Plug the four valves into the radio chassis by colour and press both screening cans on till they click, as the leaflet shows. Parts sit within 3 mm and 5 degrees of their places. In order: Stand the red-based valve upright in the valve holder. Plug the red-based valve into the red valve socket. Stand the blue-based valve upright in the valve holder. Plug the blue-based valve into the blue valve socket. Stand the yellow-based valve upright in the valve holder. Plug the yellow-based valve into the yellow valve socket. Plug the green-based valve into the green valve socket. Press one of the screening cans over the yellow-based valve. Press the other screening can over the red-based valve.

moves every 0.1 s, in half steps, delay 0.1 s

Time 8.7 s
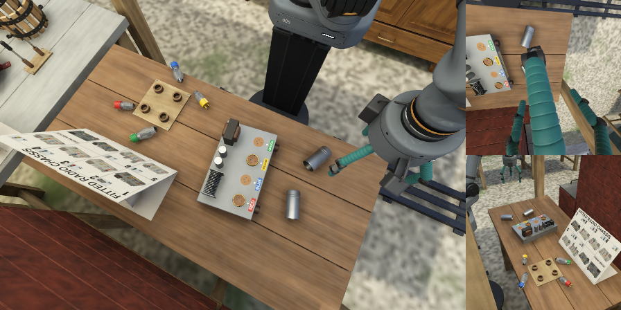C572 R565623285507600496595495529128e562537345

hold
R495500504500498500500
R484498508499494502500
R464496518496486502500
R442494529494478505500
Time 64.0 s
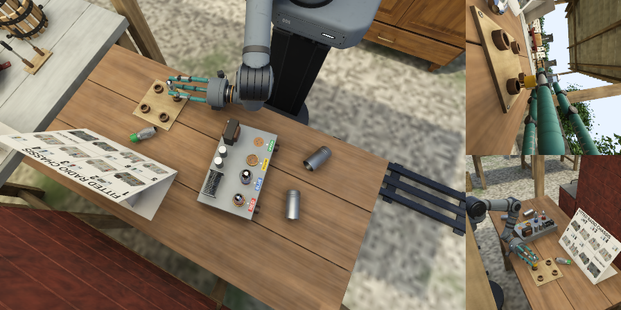C572 R438684379402501521488417445043e509628341

R499516502
R500516500
R500514500
R500510500
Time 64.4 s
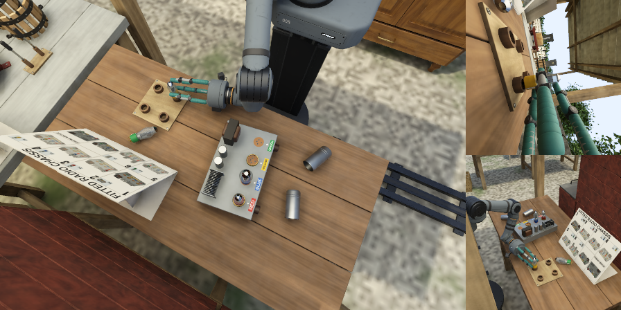C572 R438687379402501521487417445043e509631342

hold
hold
R500500500502500501500
hold
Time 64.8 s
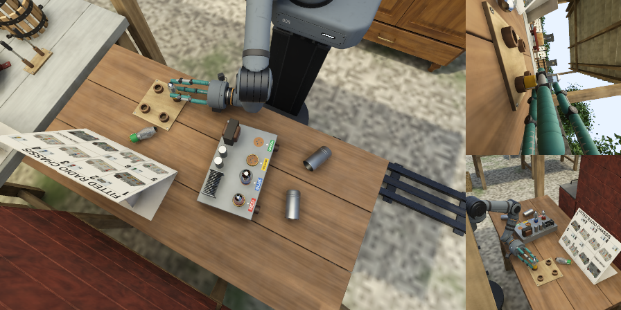C572 R438688380402501521487417445043e509632342

R500500500502500501515
hold
hold
hold
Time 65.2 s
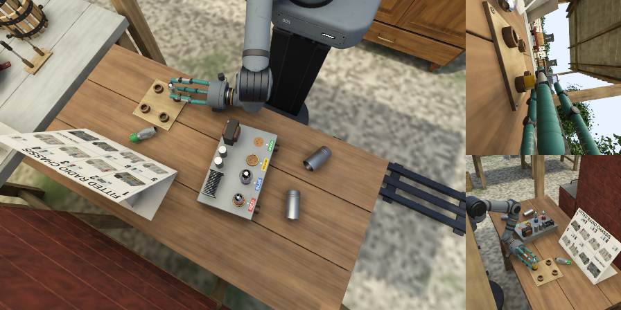C572 R438688379402501521487418445054e509631342

hold
hold
R508498499
R515494497499500502500
R525490494496500499500
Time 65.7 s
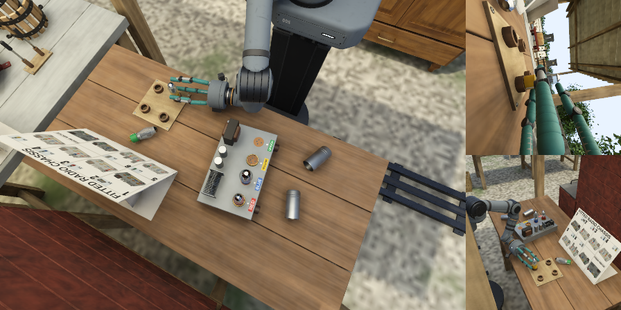C572 R439687379402501521487418445058e511631341

R530486493494502495500
R532482494484508488500
R526480495470512480500e523408477
R517482498461516472500e497380490
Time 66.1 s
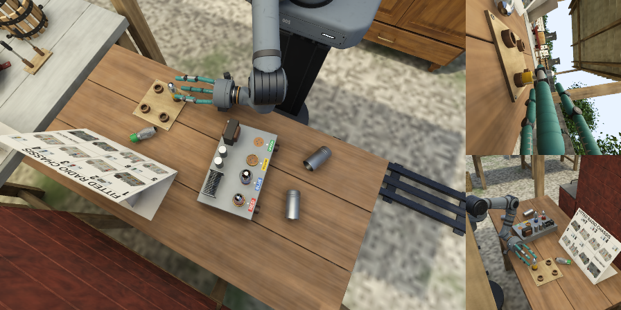C572 R445684378403510523480414454058e519620336

R506484502456520466490e468364506
R500484503452522463500
R497482500450522464500
R496482499450520464500
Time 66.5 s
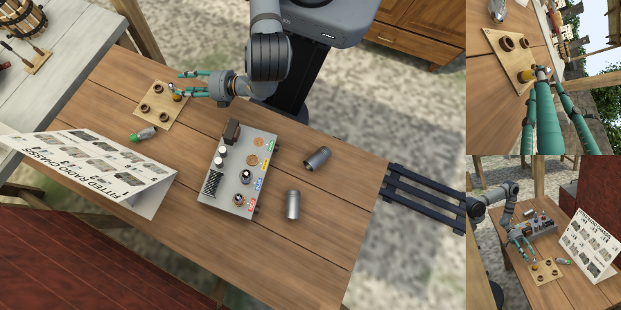C572 R447681377414542527453412489049e508589341

R494484501450518464500
R493486500451516462500e429378629
R492486497449516461500e435390654
R490484497451514462500e442406655
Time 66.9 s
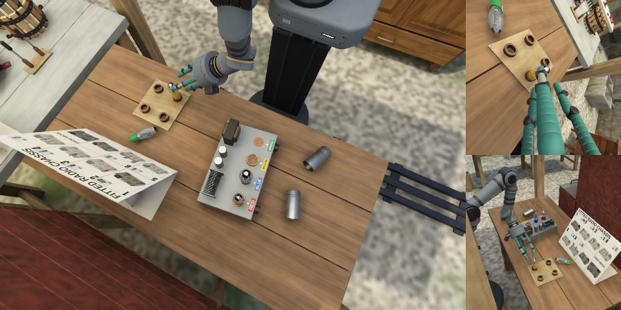C572 R446678377430569518434428523048e497567358

R488484496452512463500e451430649
R488484493455512463500
R484482495461512462500
R481482498468512463500
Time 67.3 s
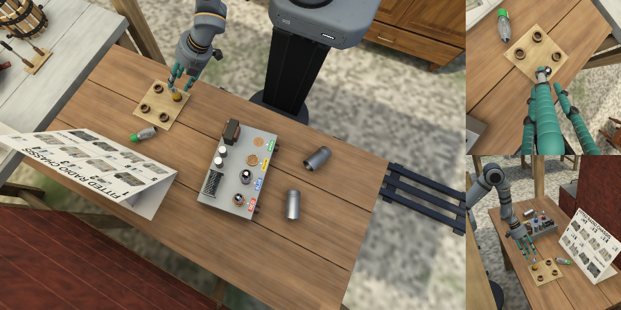C572 R444674376453588496423461551048e486551389

R480484500475512463500
R480484497483512467500
R479486494490512470500
R481490495497514475500e457488484
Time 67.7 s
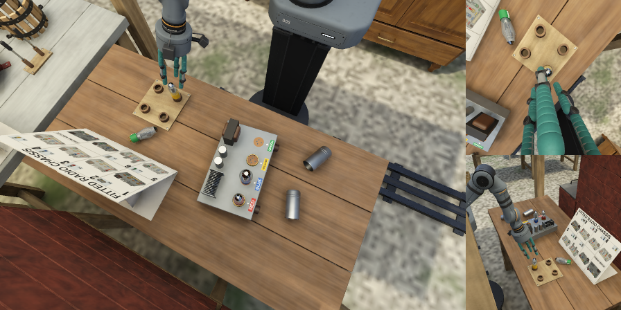C572 R439670376479596482423495564048e475545404

R485494496503514477500e467494474
R488498503507516480500e472500468
R488502503515518484500
R488508503521520486500
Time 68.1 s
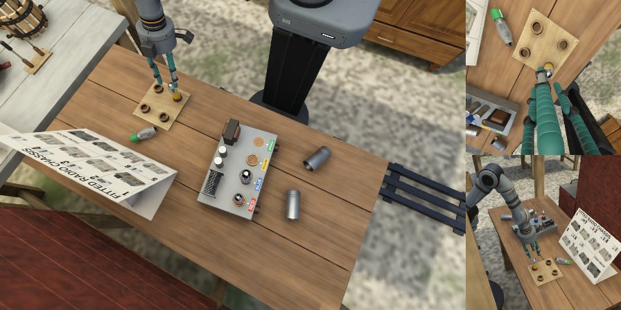C572 R436668376493599485431506572048e469545398

R490516503520516490500
R492520504516512495500
R495518504511506499500
R497514500506502499500
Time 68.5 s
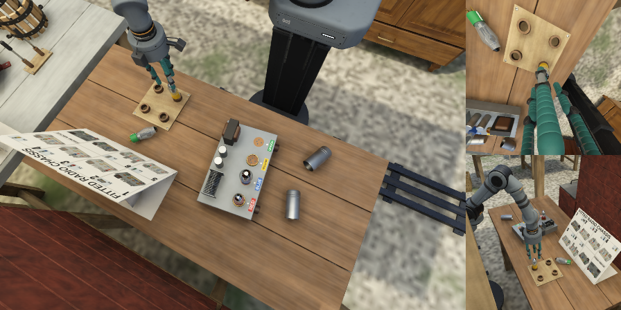C572 R435671377500600497439502579048e466548392

hold
hold
hold
hold
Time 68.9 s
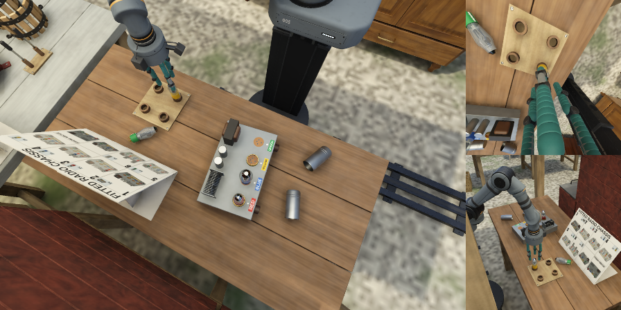C572 R434673377500600500440500580048e465550390

hold
R502512501
R502524501500502500500
R502540501
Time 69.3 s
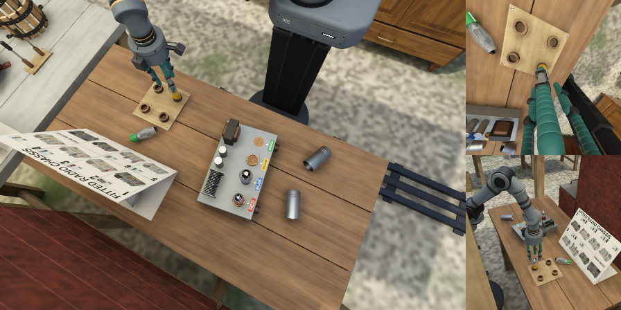C572 R434674377500600500439500579048e465550390

R500552500
R502560501
R500558500497500500500
R500540500
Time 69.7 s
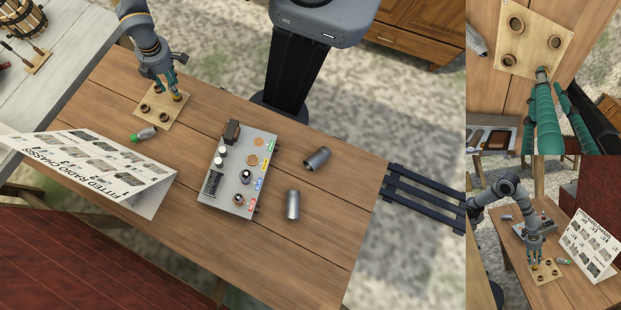C572 R435686377501600500440500580048e458560387

R500520500500500500471
R500508500
R500506500
hold
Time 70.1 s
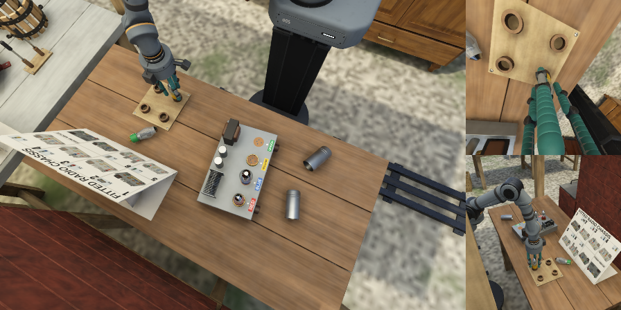C572 R435691377501600500440501580040e456562386

hold
hold
hold
hold
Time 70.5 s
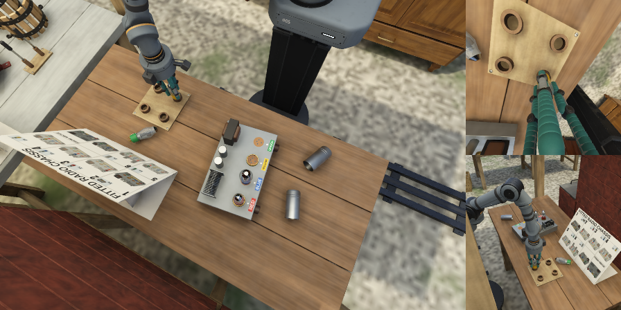C572 R435691377501600499440501580031e456563386

hold
R500492500
R500484500
R503472500
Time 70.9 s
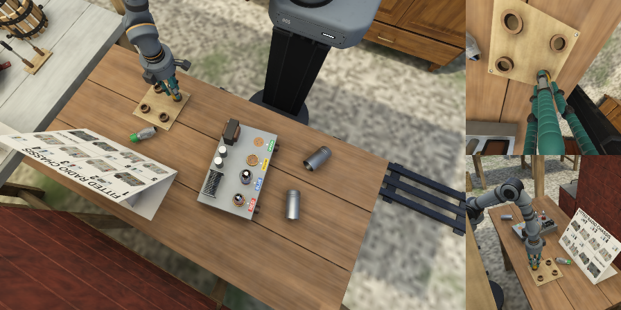C572 R435691377501600499440501580031e456562386

R504460498499502502500
R509444492499504504500
R519434482500504507500
R533434467498506509500
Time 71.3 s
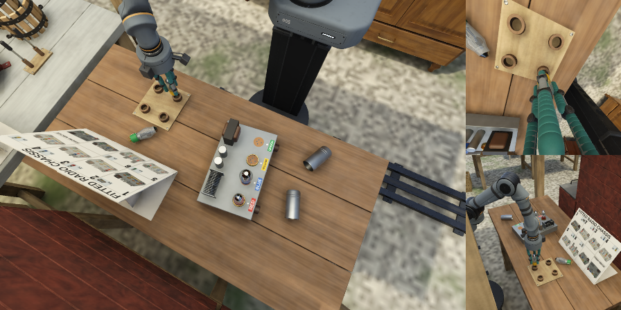C572 R436680376498600498442500581031e464551387

R547440455495508509500
R559452442493508510500
R570460432491508508500
R575470429492508504500
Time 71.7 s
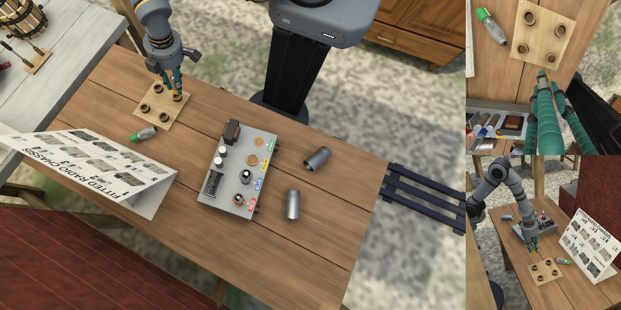C572 R445668367490599495446499584030e476542384

R575478429493508500500
R577482426492508497500
R578486424494510495500
R580490425494510495500
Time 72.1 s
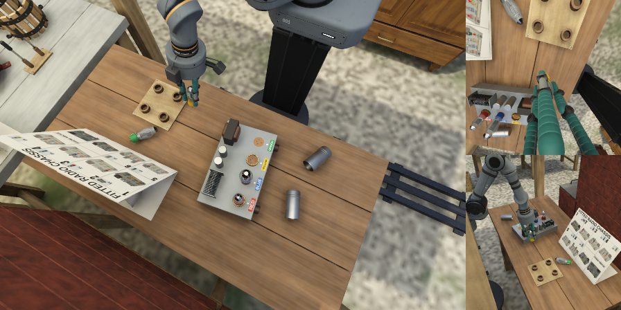C572 R462663351488599490451503587030e491537376

R581492424495510494500
R581496424496510492500
R579500427499512492500
R579504427500514490500
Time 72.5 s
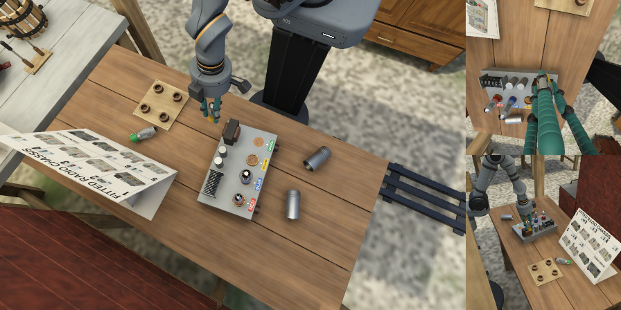C572 R481661333492599488460508591030e505536362

R580508425503514490500
R578516428506516492500
R572526432509516492500
R561538443509516495500
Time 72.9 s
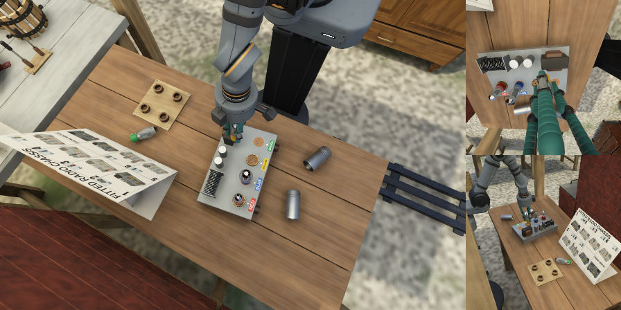C572 R499664317497600493472506596031e515540348

R551548453508514496500
R533548470507510498500
R517542485504506498500
R505530494
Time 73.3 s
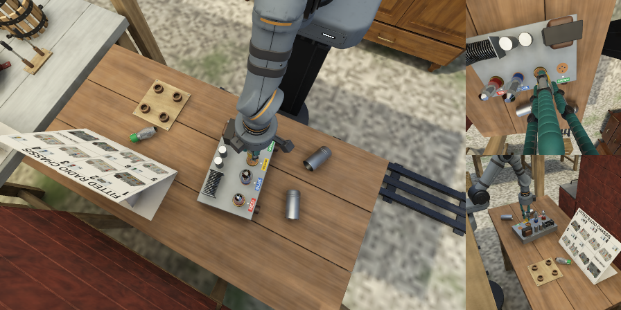C572 R508674308500600500481500598030e518549334

R501518498
R500508500500500500500
hold
hold
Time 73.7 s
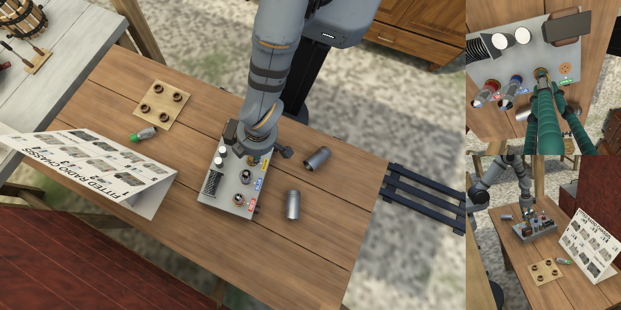C572 R509678308500600500482500598030e518550333

hold
hold
R498502499499502502500
R500506497
R499512494500504500500
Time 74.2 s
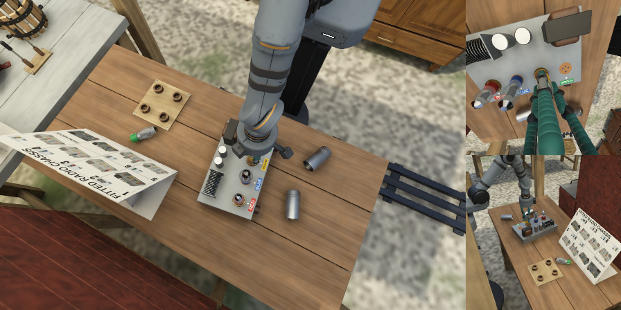C572 R508678308499600500483500598030e518551333

R498516493498504499500
R496516495497504500500
R498512499
R500510500
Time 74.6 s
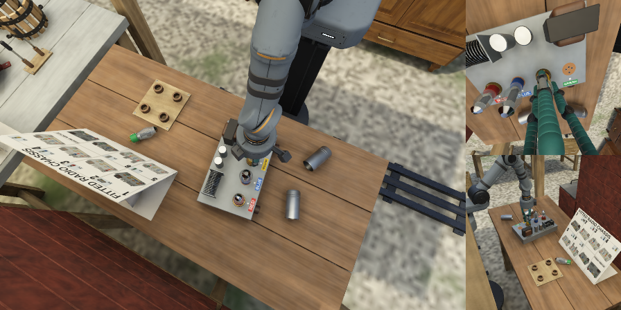C572 R508681307499600499485501599030e517553331

R500510500
R500510497
R500510497
hold
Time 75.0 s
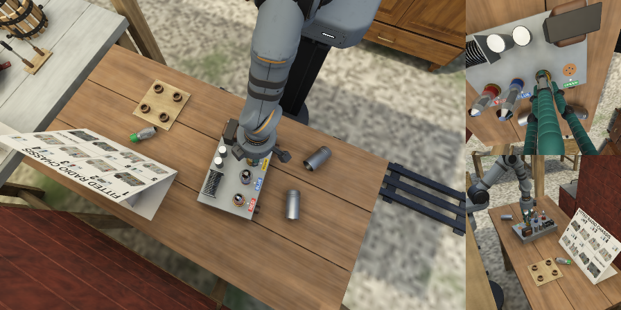C572 R508683307499600499485501599030e517554329

hold
hold
R501510498
R501518498
R500524497
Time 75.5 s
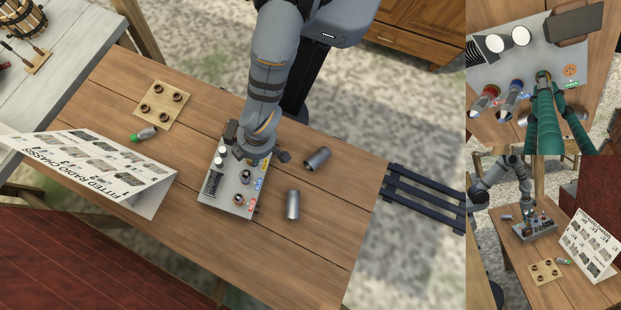C572 R508683307499600499485501599030e517555329

R500530497
R500526497
R500526497
hold
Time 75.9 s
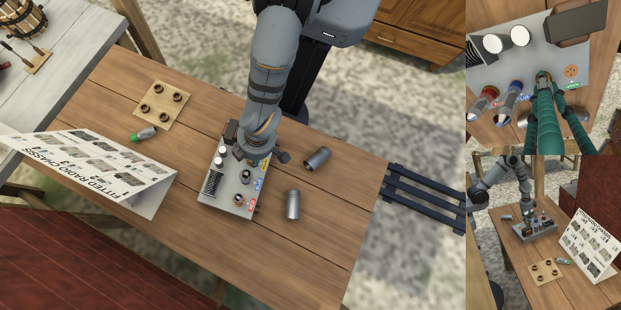C572 R508685307499600499485501599030e517556328

hold
R499504494
hold
hold
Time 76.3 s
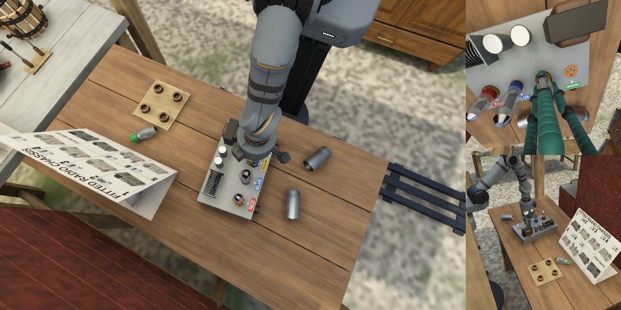C572 R508685307499600499485501599030e517556328

hold
hold
R499502494
hold
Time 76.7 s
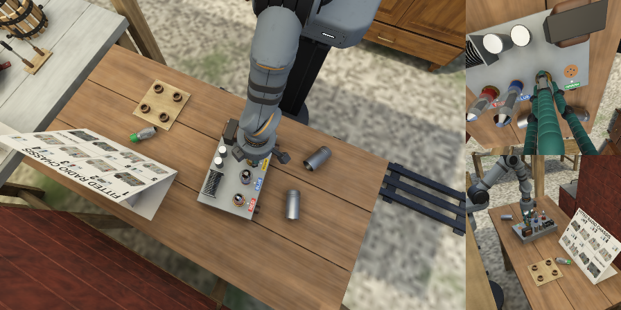C572 R508685307499600499485501599030e517556328

hold
R499502494498500499515
hold
hold
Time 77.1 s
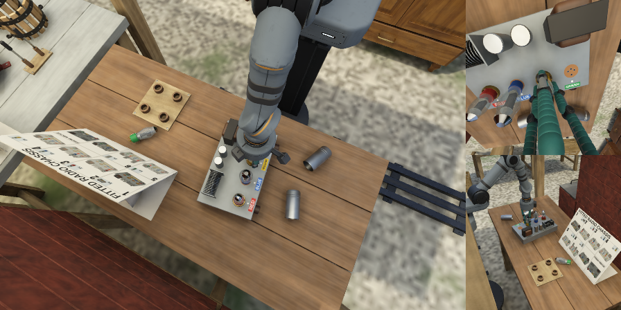C572 R508685306500600499485501599039e516556328

R500500500
hold
hold
hold
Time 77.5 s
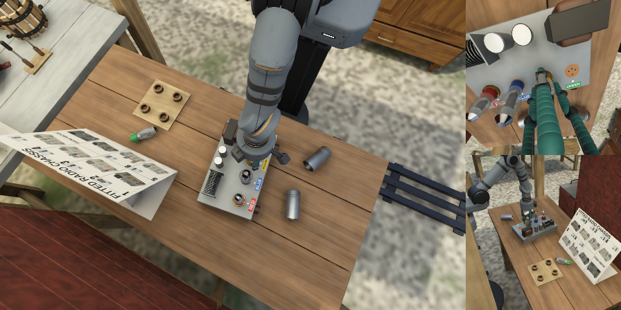C572 R508685306500600499485501599046e516556328

hold
R500486500
R500470500
R500448503
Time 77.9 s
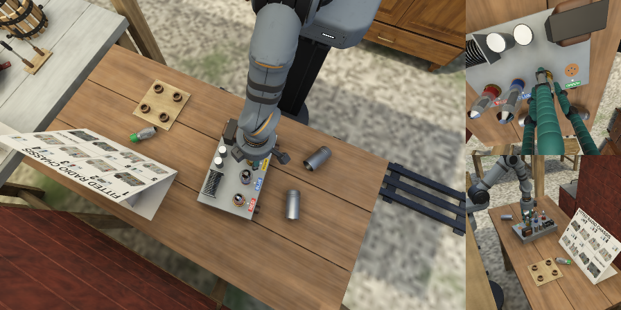C572 R508682306500600499485501599046e517554330

R500432503
R500422500
R500424500
R500440500
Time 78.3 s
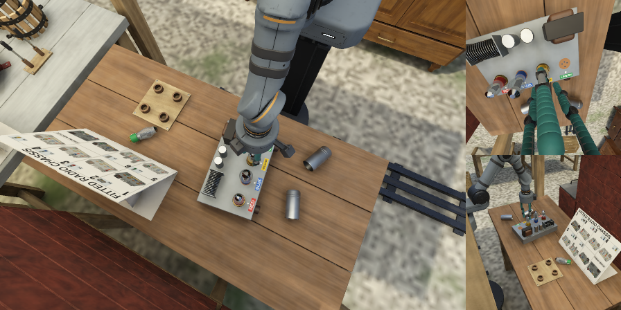C572 R508665306500600498485502599046e520543340

R500460500
R498482499
R500496500
R500500500
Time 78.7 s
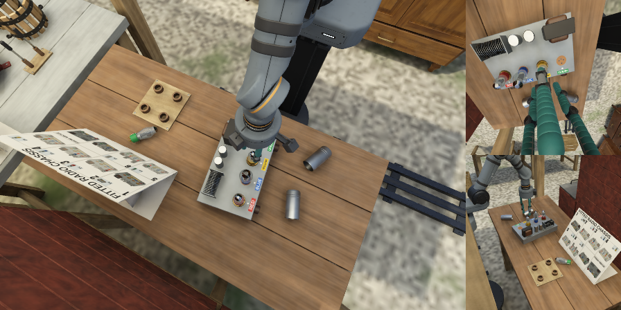C572 R508660306500600498485502599046e521541343

hold
B500499500
B500491500
B500476500
R496500502500500500500 B500460500
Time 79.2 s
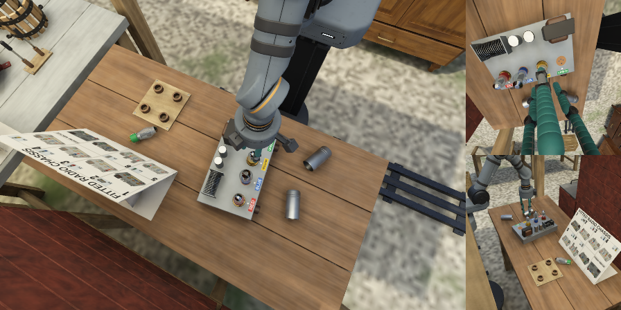C572 R507660307500600499485501599046e517541345

B500451500
B500449500
B500455501
B500467501
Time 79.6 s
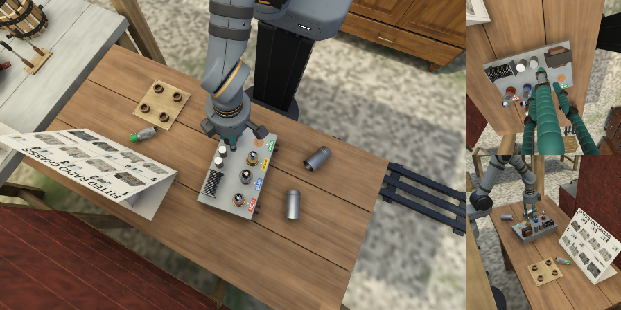C572 R489660316500600499485501599046e503541353

B500483500
hold
hold
hold
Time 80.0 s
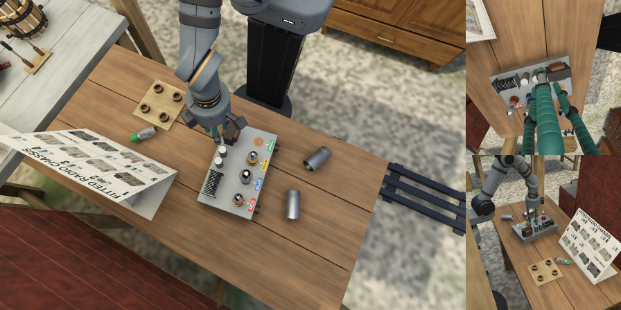C572 R481660320500600499485501599046e495541357

hold
hold
hold
hold
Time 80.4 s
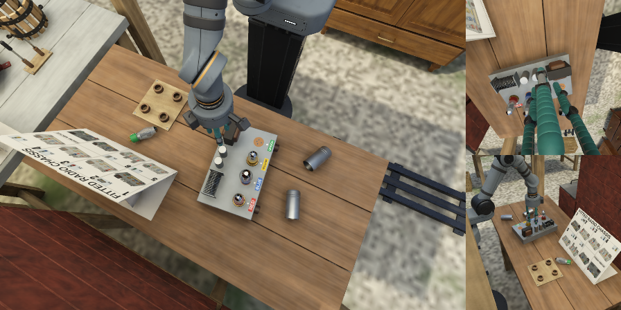C572 R482660320500600499485501599046e495541357

R493494502497494500500
R479488504493488502500
R456484512488476506500
R437484517483466509524
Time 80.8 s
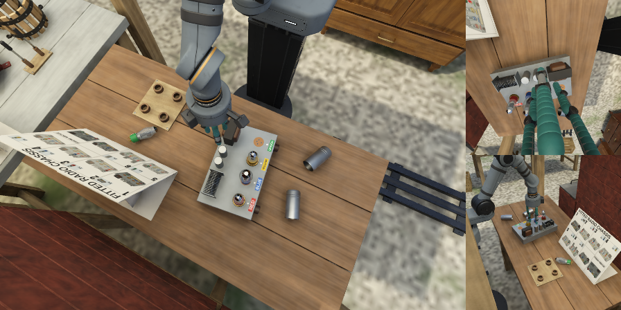C572 R480659320499600496481503598046e494540359

R420488522482460514500
R409496523485458516500
R406504524489458517500
R403512524494458518500
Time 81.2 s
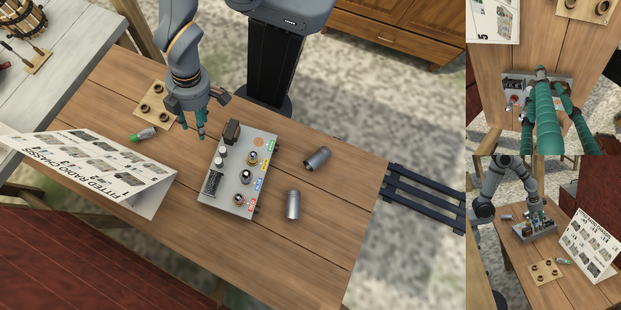C572 R461657325491598481449512585066e483537371

R402518526498460519500
R401522527502462517500
R404526527506464515500
R407530527509466512500
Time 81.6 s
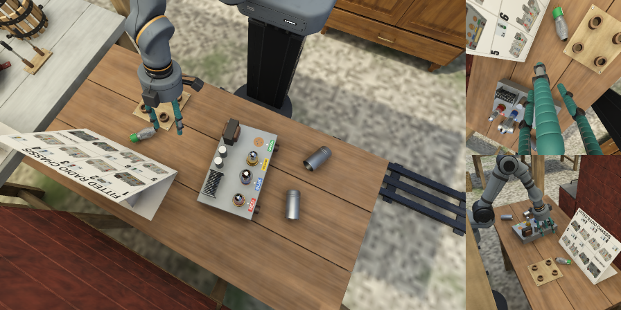C572 R439661331485596478425504566070e468541374

R409536523511466509500
R412540523511464506500
R419546521510464500500
R428552518506464495500
